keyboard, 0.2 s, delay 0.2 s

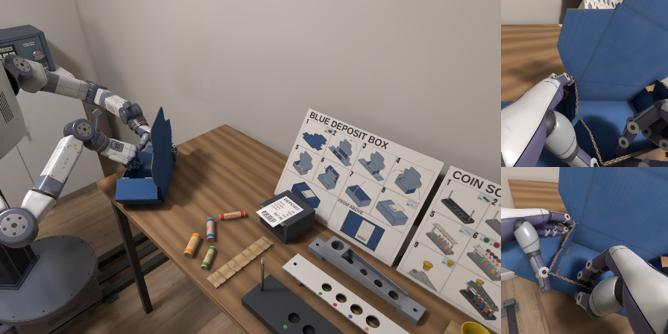R -417 725 1031, 1 94 34, 100 0 -2, 0, tips 14 35 123, 23 51 124, 7 51 124, -10 43 56, -22 42 51. L -359 732 1079, 1 52 -86, -100 -2 -2, 96, tips 14 31 111, 21 -126 110, 4 -126 111, -12 -122 112, -29 -118 91. Base. Camera 1553, 0 58 81, 100 0 0

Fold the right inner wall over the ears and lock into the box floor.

R> r11 s2 q1 z29 thumb 1 -13 2 index 0 10 1 middle 0 10 1 ring 0 -1 4 little 0 0 1 L> ring 0 1 1 little 0 1 1
